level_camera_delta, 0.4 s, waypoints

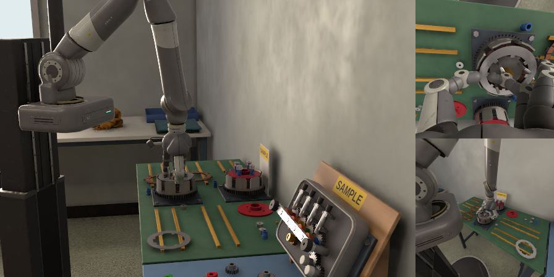R -108 513 1636, -1 100 6, -18 -6 98, 12, tips 0 -19 157, 30 113 166, 0 16 160, -30 113 166. Base. Camera 594, 0 22 98, 100 1 0

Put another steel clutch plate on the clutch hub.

R500501501499500500498i500499500m500499500r500499501
